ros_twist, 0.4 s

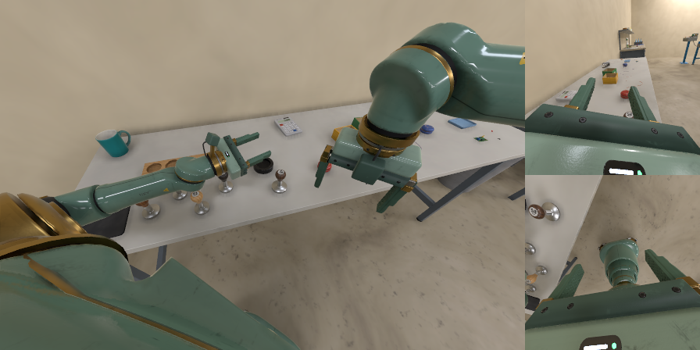R 412 -5 244, 0 0 -100, 0 -100 0, 110. L 501 249 201, 87 -48 4, -45 -83 -33, 60. Camera 146 40 522, 59 34 -74, 50 -87 0

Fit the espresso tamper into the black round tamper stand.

right_twist: {linear: {x: 0.000, y: 0.000, z: 0.000}, angular: {x: 0.00, y: 0.00, z: 0.00}}
right_gripper: {position: 0.110}
left_twist: {linear: {x: 0.077, y: -0.051, z: -0.020}, angular: {x: -0.41, y: 0.22, z: 0.56}}
left_gripper: {position: 0.060}
